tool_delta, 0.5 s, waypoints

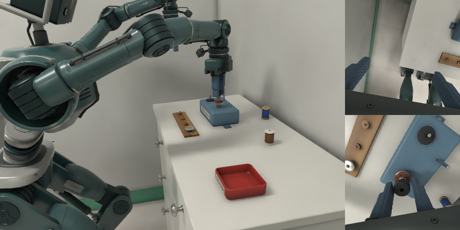R 144 259 893, -1 100 -1, 59 1 81, 32. L -6 126 1180, 0 100 0, 19 0 -98, 110. Base. Camera 371, -2 35 94, 100 7 0

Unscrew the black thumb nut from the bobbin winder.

R499500500500501625500 L500500500 B500500500
